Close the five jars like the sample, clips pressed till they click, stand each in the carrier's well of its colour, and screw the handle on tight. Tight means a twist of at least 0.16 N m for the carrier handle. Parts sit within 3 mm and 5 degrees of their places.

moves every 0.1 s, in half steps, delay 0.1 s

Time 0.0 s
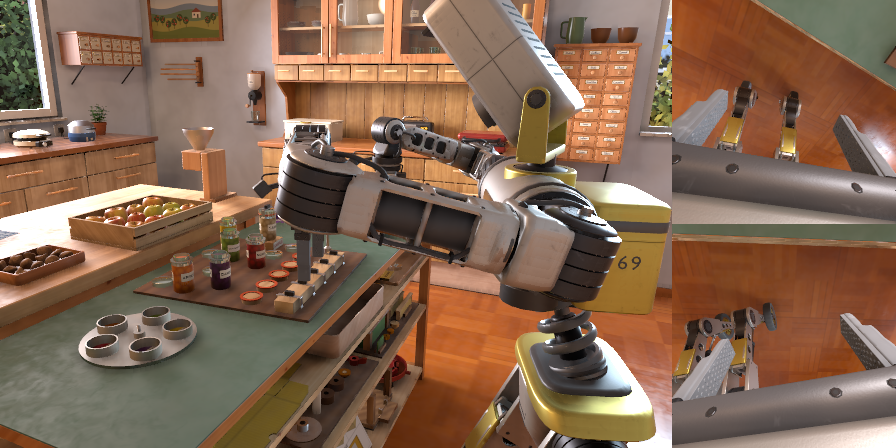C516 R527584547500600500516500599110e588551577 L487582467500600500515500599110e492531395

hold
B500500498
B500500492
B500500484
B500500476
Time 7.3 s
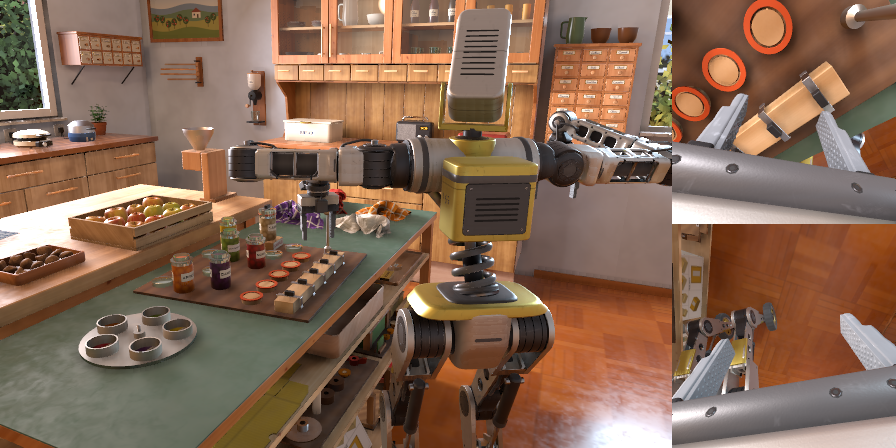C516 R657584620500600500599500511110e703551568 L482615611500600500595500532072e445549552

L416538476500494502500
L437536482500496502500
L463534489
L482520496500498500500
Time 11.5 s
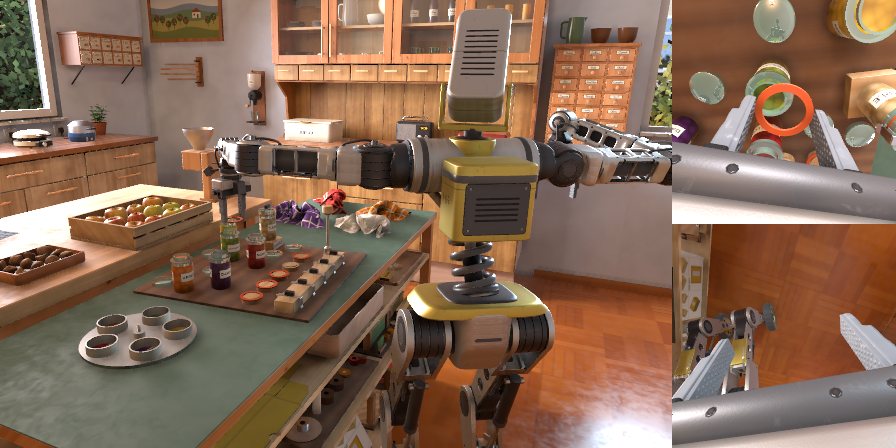C516 R657584619500600500599500511110e703551568 L419606628500600500563500578057e447547562

L488510479
L488514481
L491518489
L496522496
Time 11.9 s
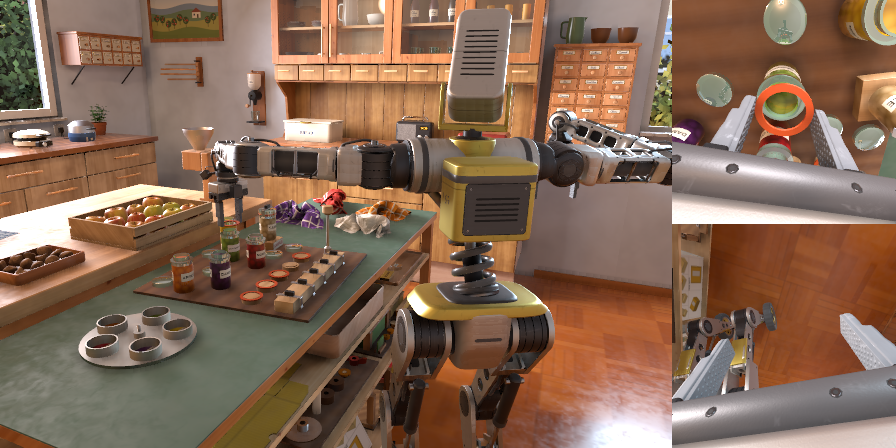C516 R657584619500600500599500511110e703551568 L417608625500600500563500578057e446548559

L500522498
L500518500
L500514500
L500512500
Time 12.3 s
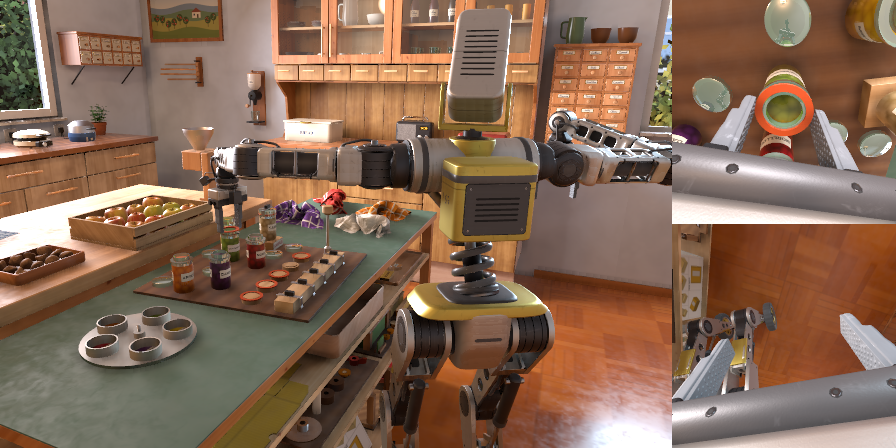C516 R657584619500600500599500511110e703551568 L417613624500600500563500578057e446549559

L500510502
hold
hold
hold
L500500500500500500514
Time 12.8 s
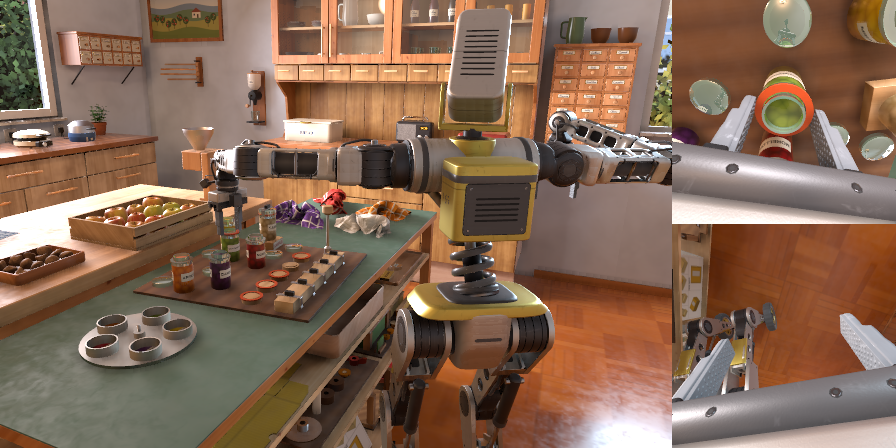C516 R657584619500600500599500511110e703551568 L417614625500600500563500578057e446550560

L500500500500500500513
hold
hold
L500490500
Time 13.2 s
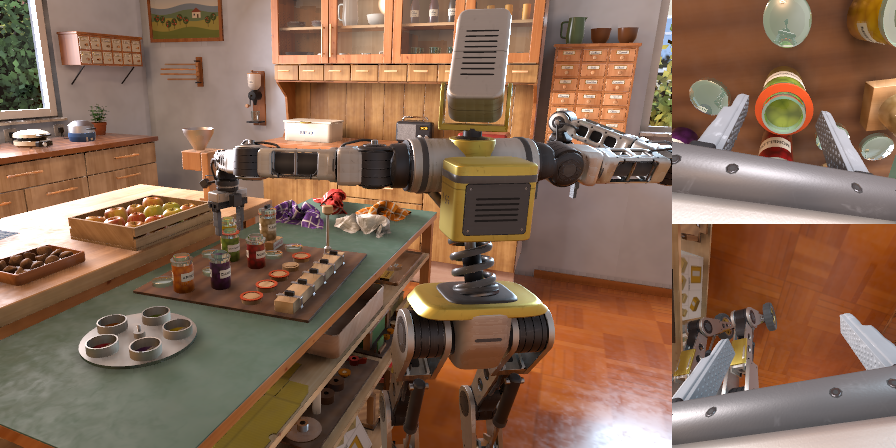C516 R657584619500600500599500511110e703551568 L417614625500600500563500578070e446550560

L498470500502500502500
L485464507504500504503
L466474519507500509500
L453500528511500513500
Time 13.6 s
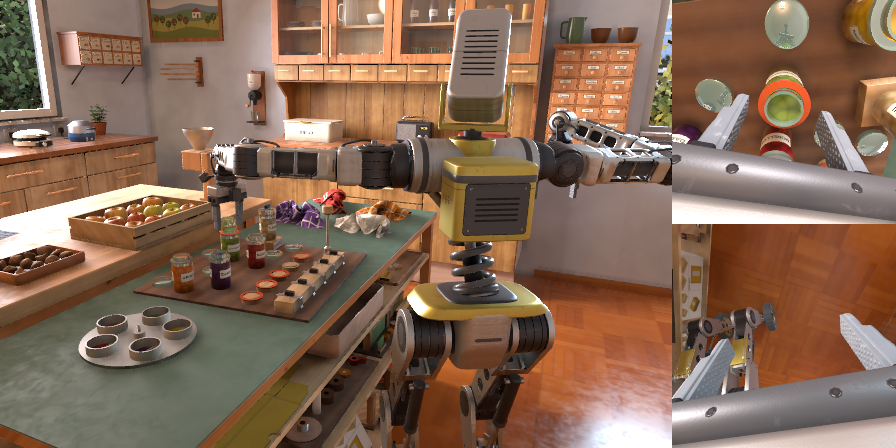C516 R657584619500600500599500511110e703551568 L416609625498600501563500578070e446549559

L447530529511500515500
L449554527511500513500
L456568524511500511500
L466564519507500511500e513520529
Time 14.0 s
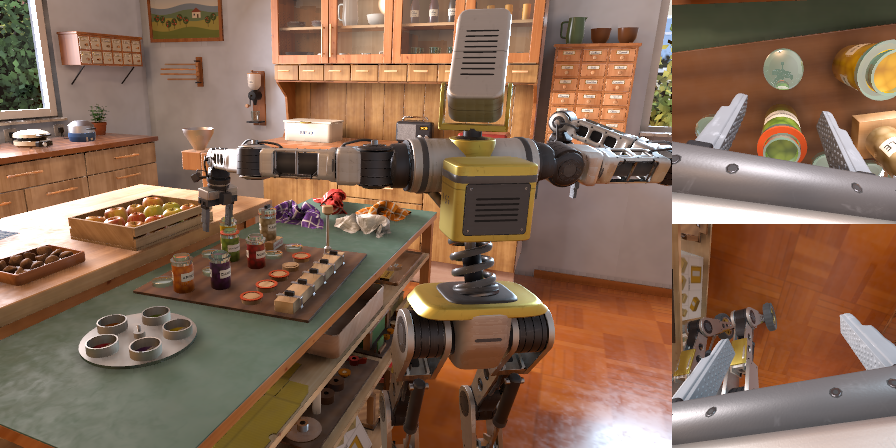C516 R657584619500600500599500511110e703551568 L405614631489599509563500578073e448551565

L479552512505500507500
L487532507
L494514501
hold
